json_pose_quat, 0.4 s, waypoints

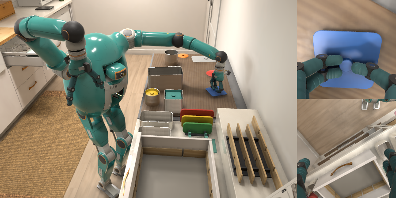R 385 -419 1238, 0 0 -100, 0 100 0, 126, tips 0 -75 146, 12 74 147, -12 74 147. L 594 426 886, 0 1 -100, 78 -63 -1, 13, tips 0 16 129, 12 -14 131, -12 -14 131. Base. Camera 1060 -914 1731, -50 67 -55, 81 59 -3
{"right": {"position": [0.385, -0.419, 1.238], "rotation": [0.001, 0.000, 1.000, 0.001], "gripper": 0.126, "thumb": [0.000, -0.075, 0.146], "index": [0.012, 0.074, 0.147], "middle": [-0.012, 0.074, 0.147]}, "left": {"position": [0.594, 0.426, 0.886], "rotation": [0.005, -0.902, -0.432, -0.002], "gripper": 0.013, "thumb": [0.000, 0.016, 0.129], "index": [0.012, -0.014, 0.131], "middle": [-0.012, -0.014, 0.131]}, "base": [0.000, 0.000, 0.000]}

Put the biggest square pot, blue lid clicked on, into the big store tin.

{"right": {"position": [0.385, -0.420, 1.239]}, "left": {"position": [0.578, 0.389, 0.928], "rotation": [0.001, -0.868, -0.497, -0.003], "gripper": 0.000, "thumb": [0.000, 0.002, 0.120], "index": [0.012, 0.000, 0.123], "middle": [-0.012, -0.001, 0.123]}}
